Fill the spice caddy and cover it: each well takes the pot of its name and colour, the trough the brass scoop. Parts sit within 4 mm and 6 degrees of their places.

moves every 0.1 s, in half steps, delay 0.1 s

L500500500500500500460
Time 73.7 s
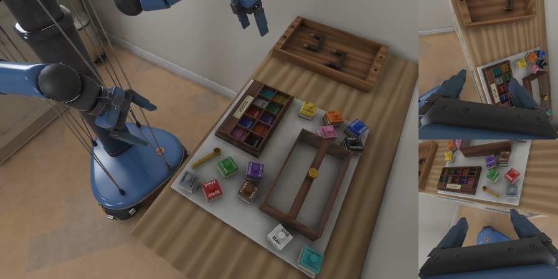C559 R457642343559580509484522404094e349608367 L537637439542590491548470417094e437609439

R486512499500502502500 L491506485492490505460
R464534499501506506500 L475514462479474514460
R438554499501508512500 L455524440468456523460
R418568499501510516500 L439530423459444534460
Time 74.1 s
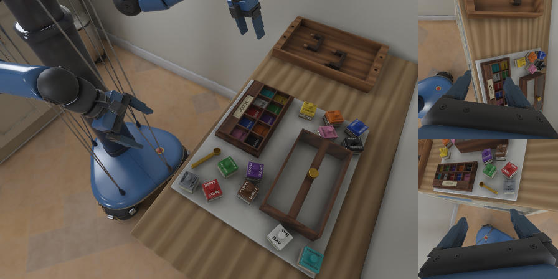C559 R452648343556582507480522404094e346608368 L534640434537592487561465429065e436609439

R406574502501510516500 L431530418459436540463
R400574509501512516500 L429530420464432545500
R401570513502512518500 L427530424468432551500
R401568513502510520500 L429528428475432554500
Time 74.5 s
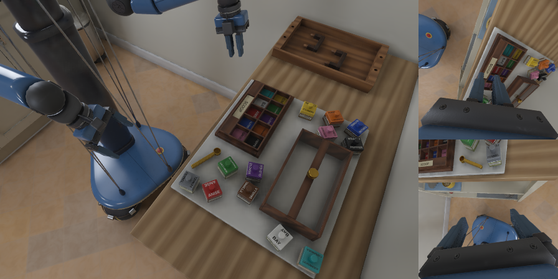C559 R431664344546589504470520407094e333605375 L519647416518595473595476478021e431609439

R399566517504510520500 L432526432483430556500
R397564521504510520500 L434526433489430557500
R398564525504510520500 L436524437495432559500
R398564527504510520500 L441522441501434560500
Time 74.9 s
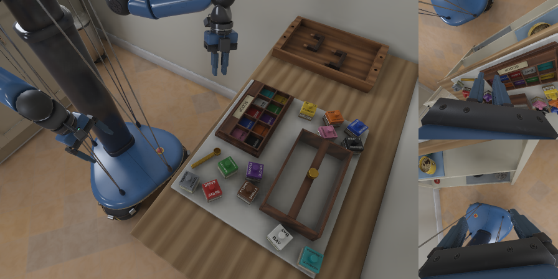C559 R408679347533594503460517410094e323600383 L504653400494593465593518531021e430609440

R398564529504508522500 L445522445507434562500
R400564533504508522500 L449522446514434563500
R403566535506510524500 L453520446519438563500
R403570537506508526500 L455516448527440560500
